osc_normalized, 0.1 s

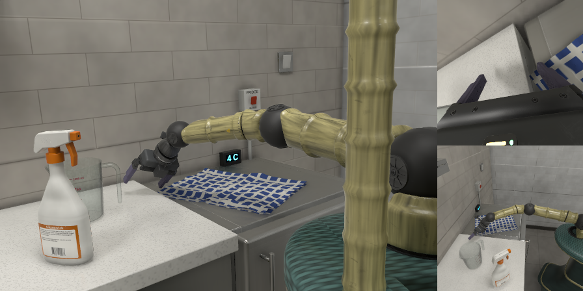R 750 452 52, 47 53 -71, 44 -84 -33, 110. Camera -432 353 401, 97 -11 -21, -13 -99 -5

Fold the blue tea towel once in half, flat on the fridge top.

[0.002, 0.001, -0.021, 0.000, 0.000, 0.000, -0.99]
